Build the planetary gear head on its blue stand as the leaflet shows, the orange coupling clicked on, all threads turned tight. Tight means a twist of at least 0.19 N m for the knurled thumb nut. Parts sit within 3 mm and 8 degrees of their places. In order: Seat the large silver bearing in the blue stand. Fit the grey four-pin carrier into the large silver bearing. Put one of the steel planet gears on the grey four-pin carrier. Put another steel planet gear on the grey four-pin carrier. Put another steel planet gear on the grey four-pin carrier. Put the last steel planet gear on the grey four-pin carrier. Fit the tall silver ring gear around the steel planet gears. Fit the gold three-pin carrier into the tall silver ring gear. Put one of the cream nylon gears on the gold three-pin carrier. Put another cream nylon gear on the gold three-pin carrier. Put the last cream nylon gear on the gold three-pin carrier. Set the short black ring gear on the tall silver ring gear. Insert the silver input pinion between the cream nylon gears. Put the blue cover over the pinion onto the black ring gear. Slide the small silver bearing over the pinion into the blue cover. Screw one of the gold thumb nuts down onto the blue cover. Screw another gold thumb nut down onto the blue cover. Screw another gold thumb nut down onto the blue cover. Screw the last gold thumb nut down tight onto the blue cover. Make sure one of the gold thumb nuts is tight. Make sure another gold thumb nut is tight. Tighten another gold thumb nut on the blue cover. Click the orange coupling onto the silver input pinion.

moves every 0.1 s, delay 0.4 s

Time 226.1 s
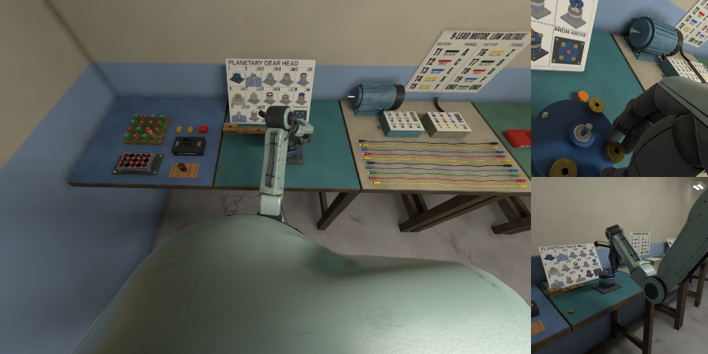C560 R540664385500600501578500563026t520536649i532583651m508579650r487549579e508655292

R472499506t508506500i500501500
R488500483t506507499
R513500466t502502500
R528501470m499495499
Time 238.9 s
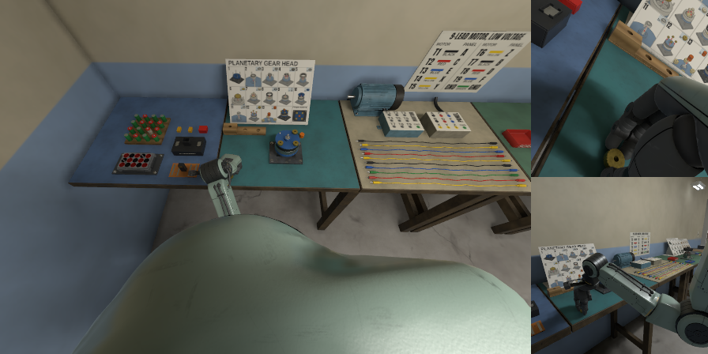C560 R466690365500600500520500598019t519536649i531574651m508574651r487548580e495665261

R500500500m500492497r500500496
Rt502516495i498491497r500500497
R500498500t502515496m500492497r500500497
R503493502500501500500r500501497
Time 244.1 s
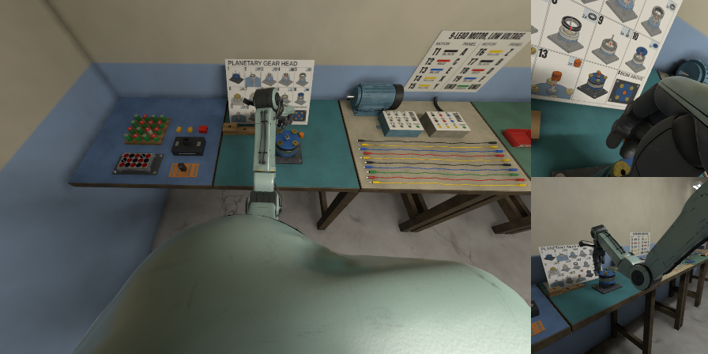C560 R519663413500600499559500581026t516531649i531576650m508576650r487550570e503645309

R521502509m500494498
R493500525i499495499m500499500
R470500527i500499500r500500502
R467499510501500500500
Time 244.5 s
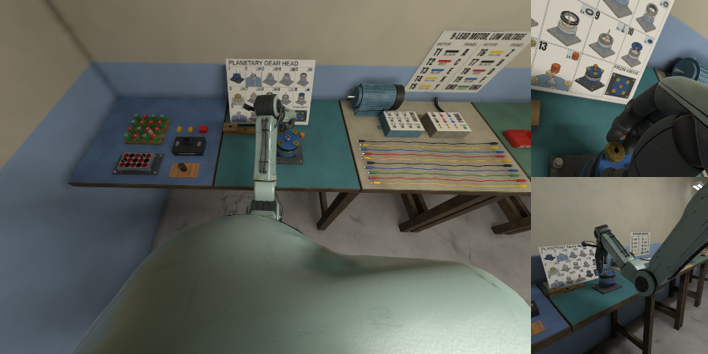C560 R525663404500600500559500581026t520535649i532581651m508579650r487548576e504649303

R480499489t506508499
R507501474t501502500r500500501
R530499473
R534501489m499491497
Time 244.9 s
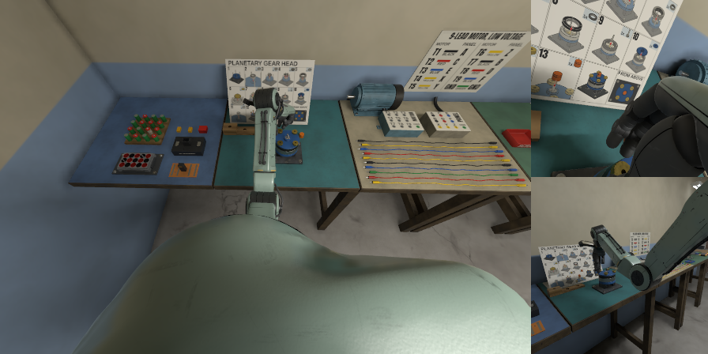C560 R519663413500600499559500581027t518531649i531577650m508578650r487548578e503645309

R521501510m500494498
R493500525i499495499m500499500
R470501527i500499499
R466500510
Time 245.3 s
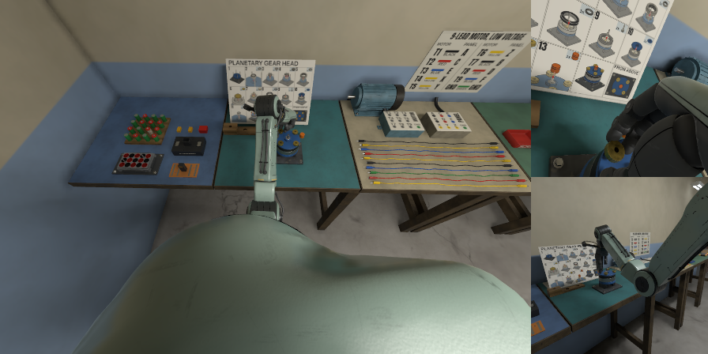C560 R524663404500600501559499581028t520535649i532584651m508580651r487548579e504649303

R480499489t506508499i500501500
R508500474t501502500
R530499473
R534501489t499500500
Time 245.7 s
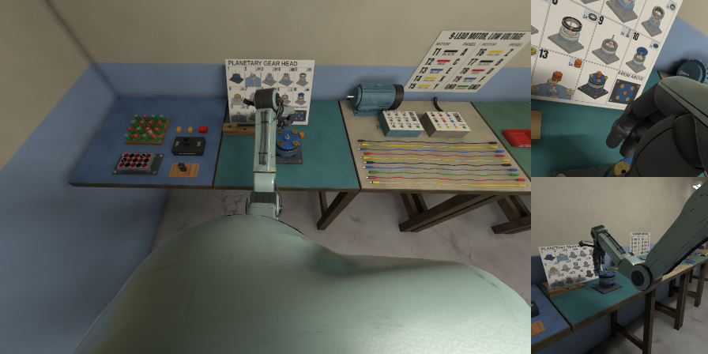C560 R518663412500600500559500580025t519533649i531577649m508577650r487548579e502645308

R521502510m499494497
R493500525i499495499m500499499
R470500527i500499500
R466499510t506504499
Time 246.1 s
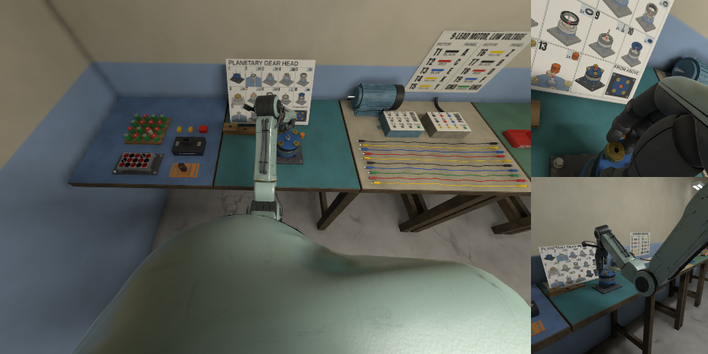C560 R525663405500600501559500581026t520535649i532581650m508578650r487548579e505649303

R480500489t507508498
R508501474t502502499
R530499473t500499500
R533501489t499499501
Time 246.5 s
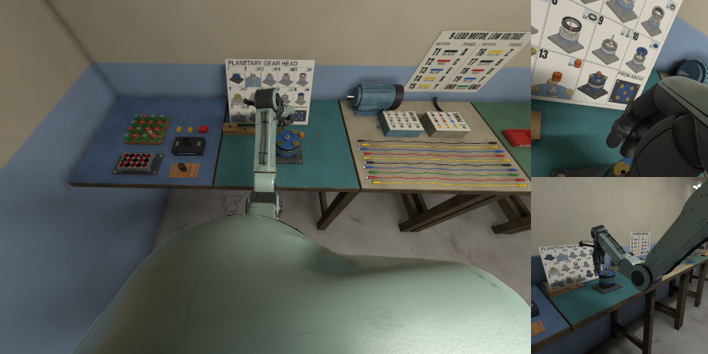C560 R519663413500600500559500581026t517531649i531577650m508577649r487548579e503645309

R521501510i498495499m499494499
R493500525i498495499m500499500
R470501526i500499500
R467500510m500501500
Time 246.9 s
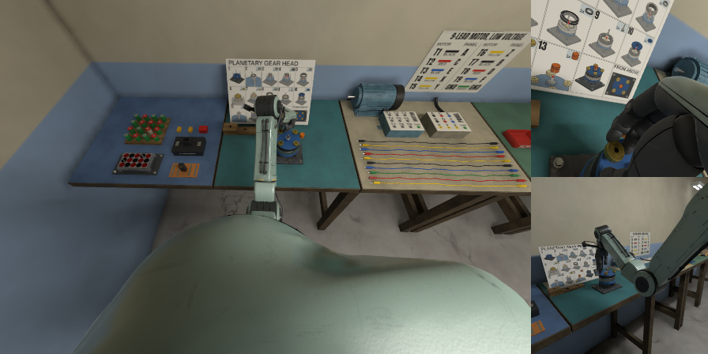C560 R525664405500600501559500581026t520535648i532581651m508578650r487548579e504649303

R480500488t504505499
R507500474
R530499473
R534501489t499500500m499491498
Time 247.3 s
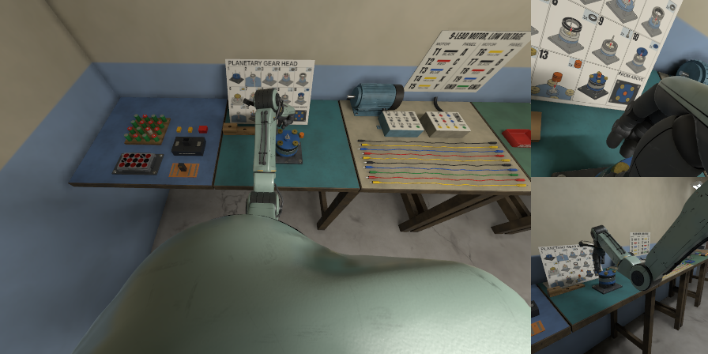C560 R518664412500600500559500580025t519533649i531577650m508577650r487548579e502645308

R522501510
R494500525i498495499m500499500
R470501527i499499500
R466500510t506504500
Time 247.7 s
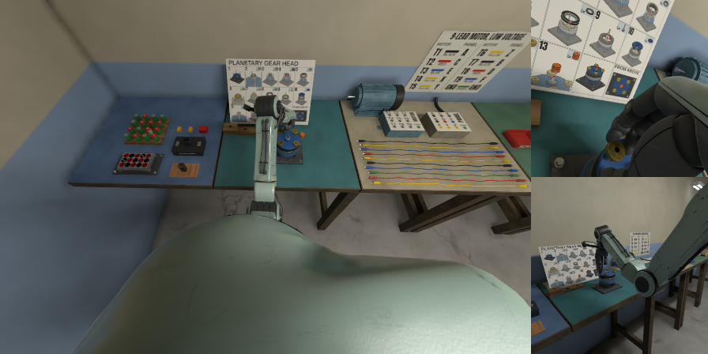C560 R525664405500600501559499581025t520535648i532581651m508578650r487548579e505649303

R479500489t507507500
R507500474t502501500
R531499473
R535501488t499499500
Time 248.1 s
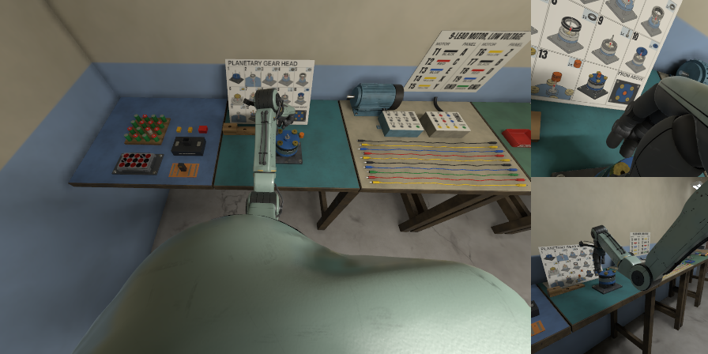C560 R519663413500600500559500581026t517532649i530577650m508577650r487548579e503645309

R522502509m499495498
R493501525m500499500
R470501527
R467500509
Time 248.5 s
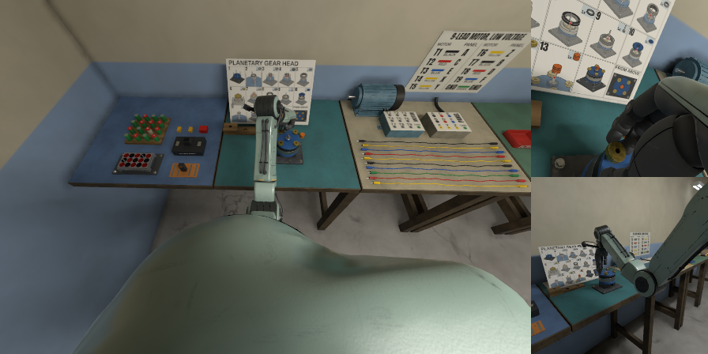C560 R525664405500600501559499581026t520535649i531581651m508578650r487548579e505649303

R480500489t506506499
R508500474t501502500
R530499473
R534501489m498492497
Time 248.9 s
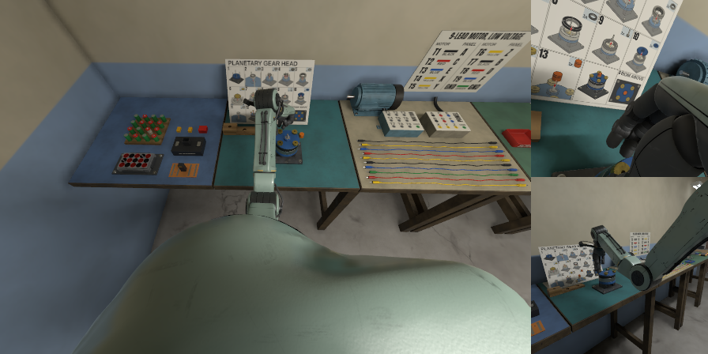C560 R518664412500600500559500580025t518533649i530577650m508577650r487548579e502645308

R522502509m499495498
R494501524
R472501527m500501500
R481501507t504502499m500501500
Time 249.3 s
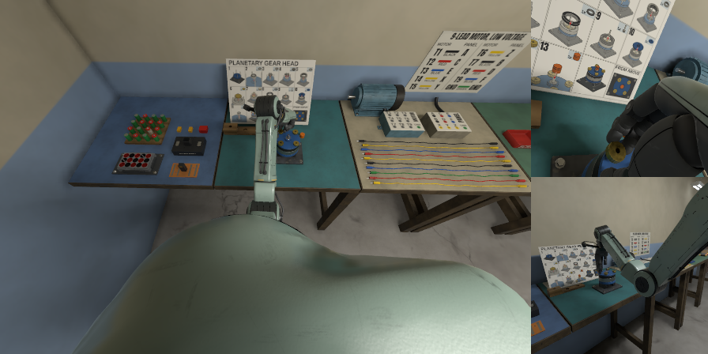C560 R525664405500600501559499581025t519535649i531580651m508578650r487548579e505649303

R501501487t507506499
R509500484t501502499
R507499491t498500500m499496499
hold
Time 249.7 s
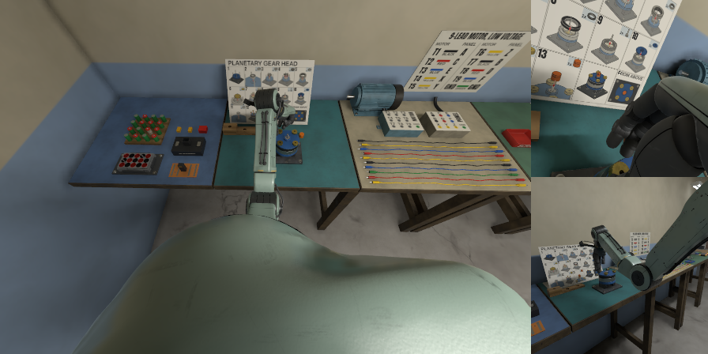C560 R520664413500600500559500581026t517532649i530577650m508578650r487548579e503645309

Rm500499500
hold
hold
hold
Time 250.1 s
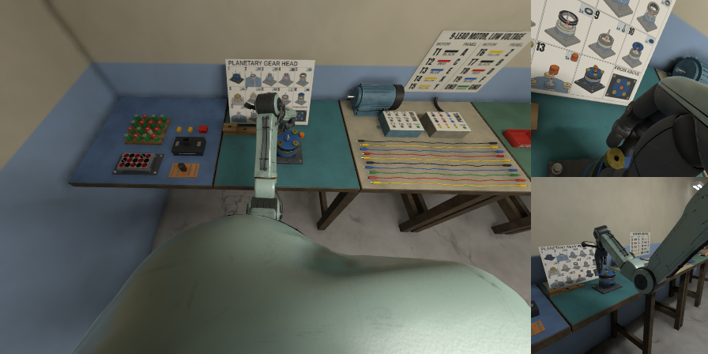C560 R522664408500600500559500580024t520535648i530577650m508578650r487548579e503648305

hold
hold
R485500503
R477500502
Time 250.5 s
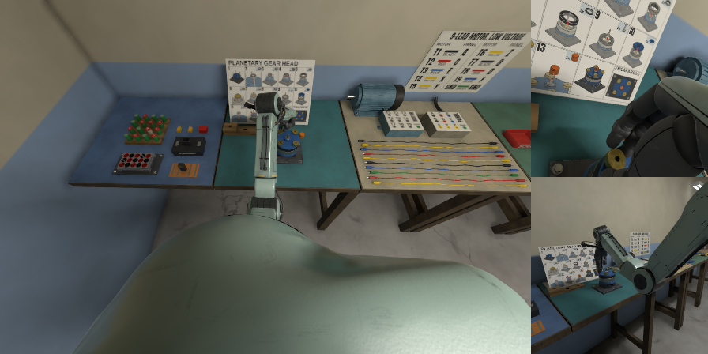C560 R522664408500600500560500580024t520534649i530577650m508578650r487548579e504647305

R497500490
R524501479m500496499
R531501490m499492498
R522501509
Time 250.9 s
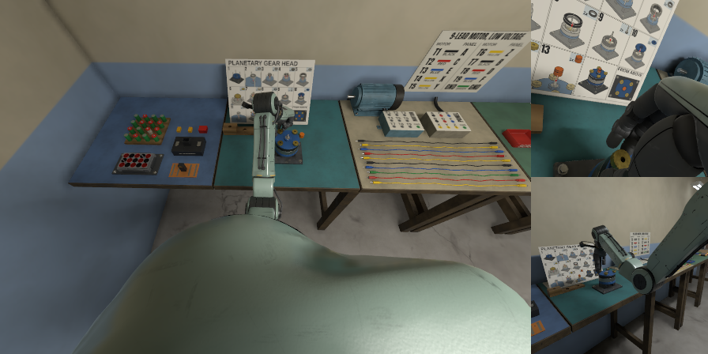C560 R517664408500600500560500580026t519534649i530577650m508582651r487548579e501647305

R495501524m500499500
R470501527m500501500
R466500510
R479501489t505506499
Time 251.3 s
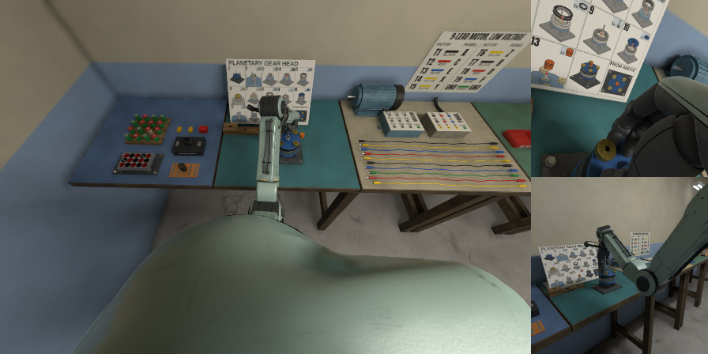C560 R526664407500600500559500580024t519534649i530578650m508577650r487548579e505648305

R508500474t501502500
R531498473
R535501488
R522502509m499494499
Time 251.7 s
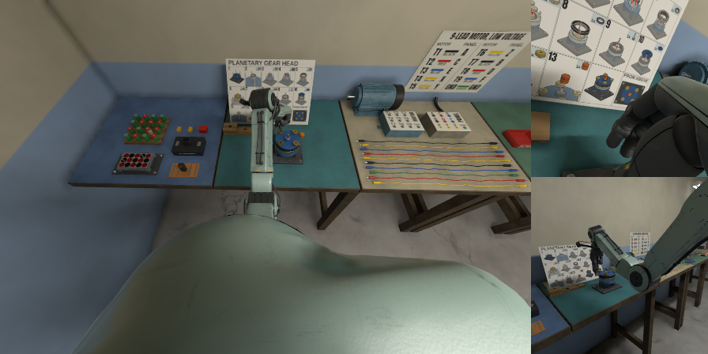C560 R516664409500600500560500580024t519534649i530577650m508577650r487548579e502646306

R493501524m500499500
R470501527
R467501510
R480500489t505505499
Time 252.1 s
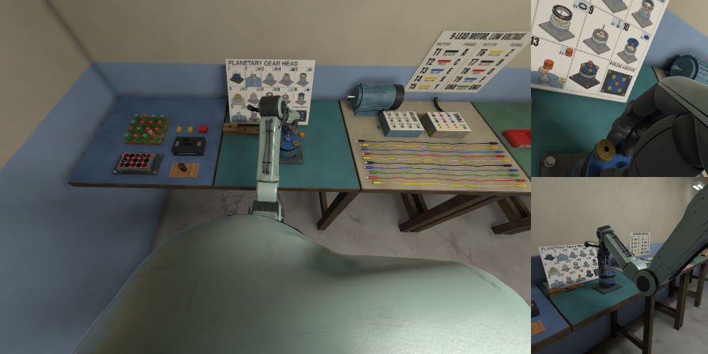C560 R526664407500600500559500580024t520535649i530578650m508577650r487548579e505648305

R508500474
R530498472
R534501488t500499500
R523502509m499493498
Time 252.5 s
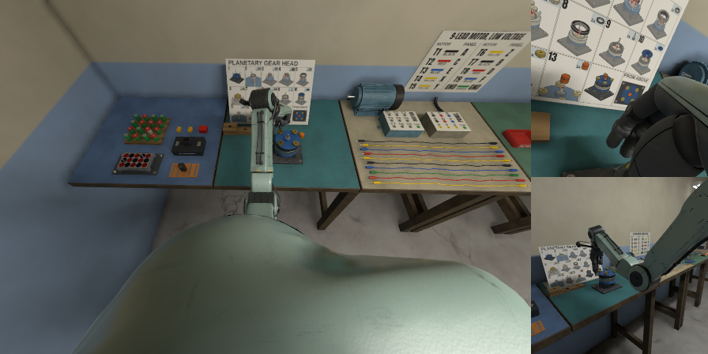C560 R516664409500600500560500580023t519535649i530577650m508578650r487548579e502646306

R495501524m500499500
R470501527
R466500510t503503500
R479500489t505506500
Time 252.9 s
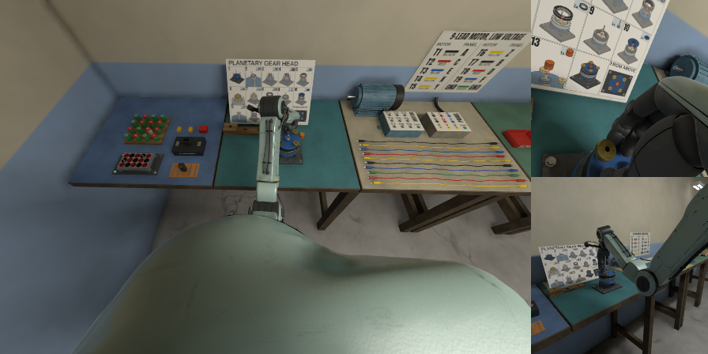C560 R526664405500600501559500581024t520535648i531579651m508578650r487548579e505649303

R508500474t501502500
R531499472
R534501488m498492497
R523502509m498492497
